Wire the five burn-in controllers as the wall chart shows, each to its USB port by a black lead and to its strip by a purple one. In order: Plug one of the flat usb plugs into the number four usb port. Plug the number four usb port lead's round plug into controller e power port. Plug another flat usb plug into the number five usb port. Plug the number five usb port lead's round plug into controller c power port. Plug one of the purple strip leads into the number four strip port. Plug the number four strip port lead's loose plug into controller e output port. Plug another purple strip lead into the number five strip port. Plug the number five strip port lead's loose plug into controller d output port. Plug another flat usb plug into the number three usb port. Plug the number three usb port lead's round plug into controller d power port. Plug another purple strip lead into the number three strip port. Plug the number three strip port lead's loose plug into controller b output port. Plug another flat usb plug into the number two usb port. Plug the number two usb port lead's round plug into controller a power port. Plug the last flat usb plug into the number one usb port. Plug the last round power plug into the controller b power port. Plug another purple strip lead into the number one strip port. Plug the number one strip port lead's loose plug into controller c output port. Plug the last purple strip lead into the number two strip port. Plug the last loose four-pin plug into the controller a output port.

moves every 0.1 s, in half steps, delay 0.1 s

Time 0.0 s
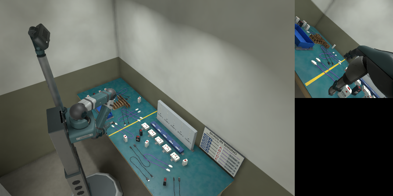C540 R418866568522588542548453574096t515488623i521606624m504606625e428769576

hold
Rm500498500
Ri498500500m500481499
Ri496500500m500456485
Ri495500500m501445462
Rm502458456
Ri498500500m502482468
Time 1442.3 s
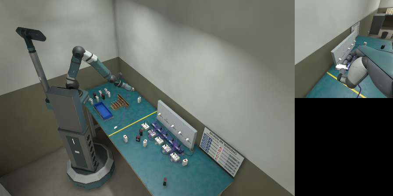C540 R468800639538573556575512435004t517533607i519559610m506545563e362698622

R502390502499498508500
R502390502499498508500
R502390502499500508500
R502396500499500508500
R502404500t503526481i506474478
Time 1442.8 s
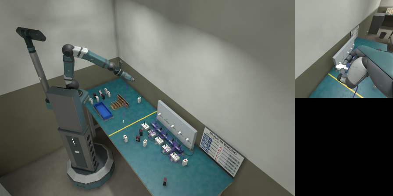C540 R468774639533576556574516435004t517533607i519559610m506545563e348695621

R502410502t502523484i505475481
R502418502500500502500t501520487i504478485m500500498
R504428499t501516490i504482488m500501498
R513436494500502500500t501513492i503484490m500500499
R531450485500504498500i503484489
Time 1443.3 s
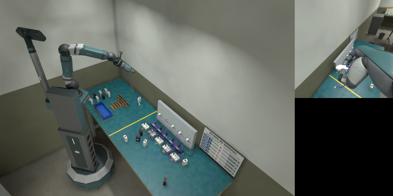C540 R469751639531577556574517435004t515533607i518559610m506546561e342695620

R547464471501506496500
R566480456499510494500
R578490446499512492500
R584498435500512490500t502514492i502483489m500500501
R582500431500514490500t503517490i503481487
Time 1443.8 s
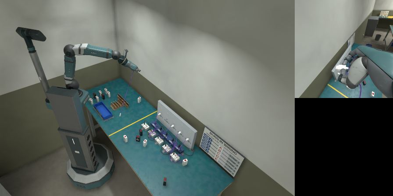C540 R486745627540575553569513429004t515533606i519559610m506545561e355696620

R579500424500514490500t503520488i503478484
R578500422500514490500t504522486i505476482
R575500417500514490500t505524484i506474479
R571500414500514490500t505527481i506472476
R567498412500514490500
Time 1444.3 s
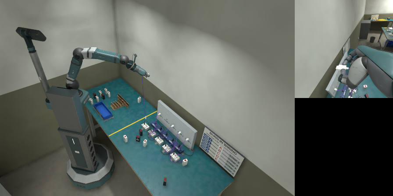C540 R507745607551572547561508421004t514534607i518559610m506545562e372702615

R566498410497512491500
R562500407497512491500
R560502407499512492500
R551500413499512492500
R541498424499510492500
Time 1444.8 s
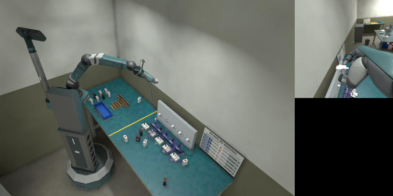C540 R523745585560569540552504415004t514534607i519559610m506545562e388712608

R527498446499508494500
R516500464499504496500
R507500481t506525482i506473477
Rt505521486i505476481m500500499
R498498498500500498500t504518489i504479485m500501498
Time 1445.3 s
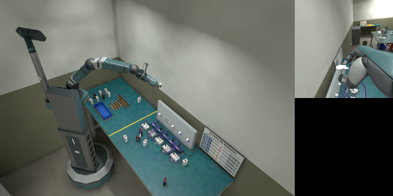C540 R527745576564568537549502413004t515534607i519559610m506545562e392717604

Rt503514492i503482488
R498500500t503512493i503484489m501500500
R500500500500500500500m500499501
R500500500
hold
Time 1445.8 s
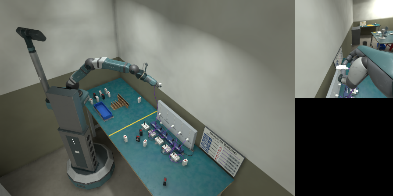C540 R527745576564567537549501413004t515533607i518559610m506545561e392716604

B502500495
B505500484
R500500500 B510500470
R500500498 B514499456
B518499445
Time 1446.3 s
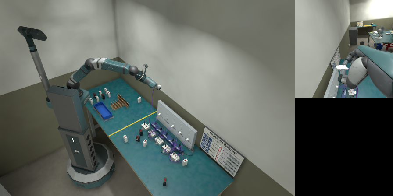C540 R525745564567567532542501409004t515533607i518559610m506545561e393716603

B521499436
R500500500 B524499430
B525498424
R498500498 B526498421
R498500498 B525498423
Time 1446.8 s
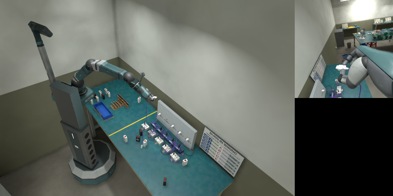C540 R512745528573567514517501402004t515533607i518559610m506545561e394716600

B525498427
R500500502500500500500 B523499433
R500500500 B520499442
B516499452
R498500498 B512499463
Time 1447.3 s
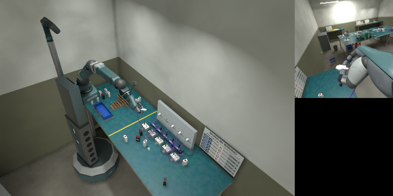C540 R494745499574567496494501400004t515533607i518559610m506545561e395716596

B508500476
R500498502
R502498502
hold
hold
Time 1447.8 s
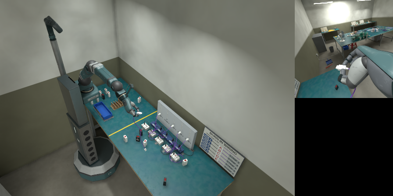C540 R490745495574567494490501400004t515533607i518559610m506545561e396716596

hold
hold
Rt501513493m500500501
hold
hold
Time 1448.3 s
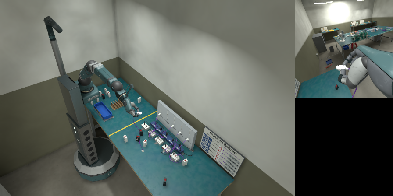C540 R490745495574567494490501400004t514533607i518559610m506545562e396716596

hold
hold
R500500500500500500500
hold
hold
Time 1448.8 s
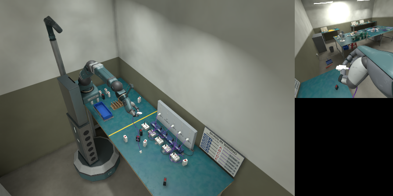C540 R490745495574567494490501400004t514533607i518559610m506545562e396716596

hold
hold
R510502504500498500500
R525506508500496500500
R546512514500494500500
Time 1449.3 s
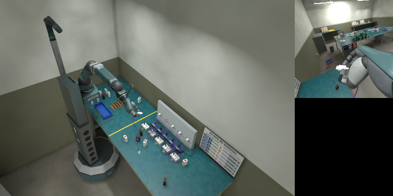C540 R492745496574567494491501400004t514533607i518559610m506545562e397717595

R564518517500490500500
R568524519500490502500t503514492i504482488
R562526520500492500500
R542528515498494500500i504483488
R523528510498496500500t502513493i503484489
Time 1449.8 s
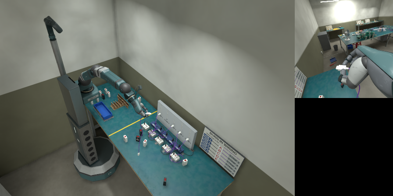C540 R507752500573568500499501400004t514533607i518559610m506545562e405725593

R509526506
R504530503
R502536502
R500546502
R501562504
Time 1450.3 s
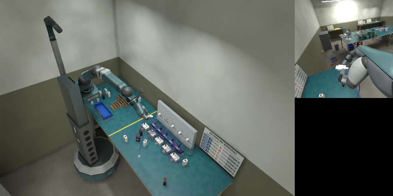C540 R508761501574568500500501400004t514533607i520559610m506545562e406725593

R505578509500498500500
R509590518
R514596525500496500500
R522588538500494500500
R532572550500492500500
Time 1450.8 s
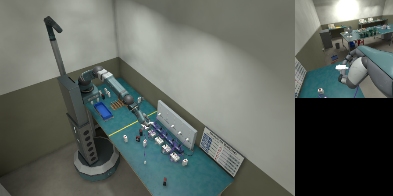C540 R512783506574568502503500400004t514533607i520559610m506545562e408728593

R542554566500488500500t502514492i501483489
R550540579500486500500t502513493i501485490
R552528588500484500500
R553526594500484502500
R551526596500484500500t503513493
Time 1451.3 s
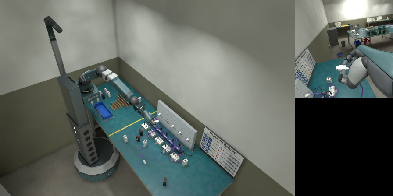C540 R524794527572568511515500401004t514533607i519559610m506545562e414728599

R549526597500484500500
R546526599500484500500
R544526601500484500500
R542526602500484500500
R538526602500484500500
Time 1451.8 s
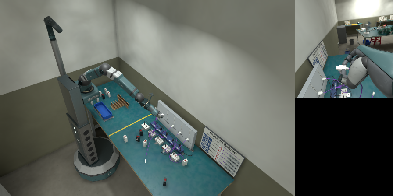C540 R536801552570568521529500404004t514533607i519559610m506545562e419729607

R534528603500484500500
R532532603500484500500
R528540598500484502500
R525550593500486502500
R522562585500486500500
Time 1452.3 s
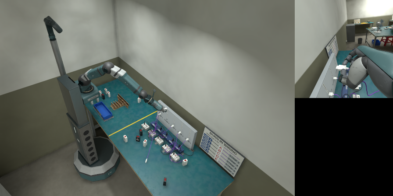C540 R544811578566569530542500409004t514533607i519559610m506545562e425731615

R521572579500488500500
R518580574500488500500
R515584571498488500500
R507586558498490500500
R499590544500494500500
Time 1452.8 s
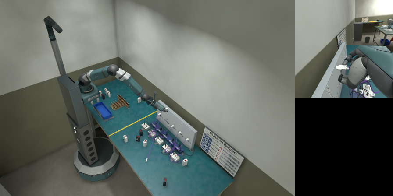C540 R548832596562569536551499414004t514533607i519559610m506545562e433742619

R488596524500496500500
R478600509
R470602495500502500500
R467602491
R473596491500502500500
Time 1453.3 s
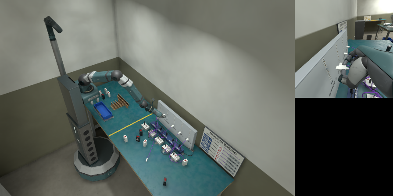C540 R542858599562569536552499414004t514533607i519559610m506545562e439756618

R483586495
R497568504
R510550512500498500500
R521532518500496500500
R525518518498496500500
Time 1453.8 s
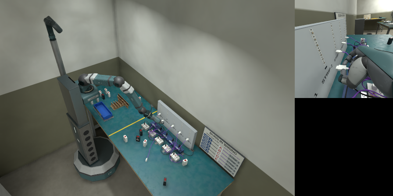C540 R542875601562570537553499415004t514533607i519559610m506545562e442771618

R520510513
R513506508500498500500
hold
hold
hold
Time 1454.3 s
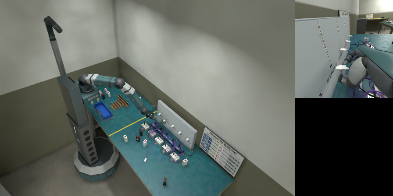C540 R546876603561570538554498416004t514533607i519559610m506545562e442774619

R504500503
R509500506
R513500508t504513493i503484489
R515500509500498500500
R515500507
R515500507502500500500
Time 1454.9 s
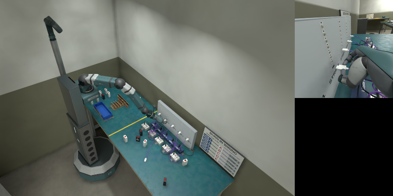C540 R548876604561570538555498417004t515533607i518559609m506545562e443776620

R511500506502500500500
R507500505
R507498505t503515492i504483489
R509498508500498500500t503518490i504481487
R511500510t504520488i505479484
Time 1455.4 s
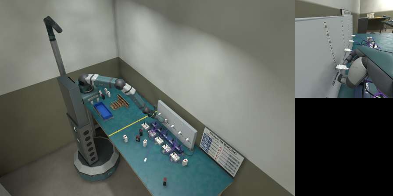C540 R550876605560569539555499417004t515533607i518559609m506545562e443778621

R513500510t505523486i506476482
R513500510t506525484i506474480
R513498510498498500500t506527482i506473477
R513498510i507473477
Rt507527481i507473479
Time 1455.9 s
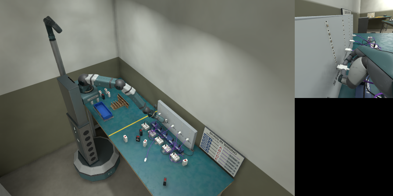C540 R551876606560570540556500417004t514533607i518559609m506545562e443778621

hold
hold
hold
R514498511
R516498511
